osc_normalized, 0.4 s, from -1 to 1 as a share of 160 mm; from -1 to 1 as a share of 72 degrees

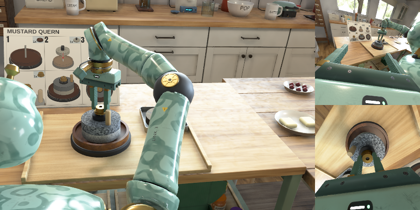R 636 -197 993, 0 1 -100, 49 87 1, 29. L 242 294 1133, 83 -55 -7, -55 -83 -4, 110. Base. Camera -244 -167 1457, 87 -20 -46, -20 -98 6

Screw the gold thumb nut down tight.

[-0.002, -0.002, 0.000, -0.001, 0.000, -0.621, 0.99, 0.000, 0.000, 0.000, 0.000, 0.000, 0.000, -1.00, 0.000, 0.000, 0.000]
